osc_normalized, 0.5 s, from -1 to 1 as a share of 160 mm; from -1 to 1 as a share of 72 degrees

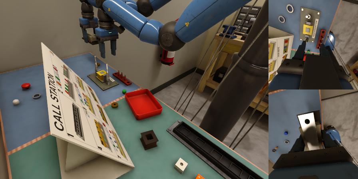R 678 -294 156, 0 0 -100, -74 -67 0, 58. L 536 -86 157, 0 0 -100, -74 -68 0, 51. Base. Camera 404 579 440, -1 -80 -60, -100 -2 5

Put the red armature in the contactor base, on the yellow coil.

[0.000, 0.000, 0.000, 0.000, 0.000, 0.000, -0.02, -0.368, -0.052, -0.384, 0.000, 0.000, 0.000, -0.07, 0.000, 0.000, 0.000]
